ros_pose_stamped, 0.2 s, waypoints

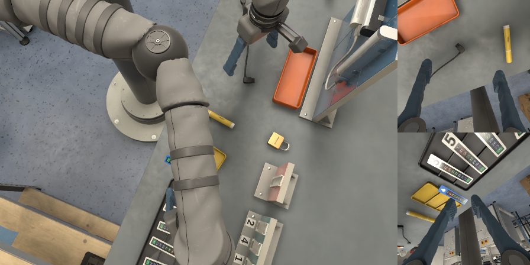R 551 -320 96, -40 17 -90, -44 -90 2, 30. L 491 56 149, 0 0 -100, -32 -95 0, 124. Camera 602 -312 792, -14 19 -97, 80 60 0
right_pose: {position: {x: 0.5506, y: -0.3198, z: 0.0955}, orientation: {x: -0.948, y: 0.224, z: 0.222, w: 0.039}}
right_gripper: {position: 0.0304}
left_pose: {position: {x: 0.4905, y: 0.0562, z: 0.1485}, orientation: {x: -0.987, y: 0.163, z: -0.001, w: 0.000}}
left_gripper: {position: 0.1240}

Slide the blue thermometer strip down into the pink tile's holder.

right_pose: {position: {x: 0.5516, y: -0.2926, z: 0.0777}, orientation: {x: -0.966, y: 0.059, z: 0.236, w: 0.084}}
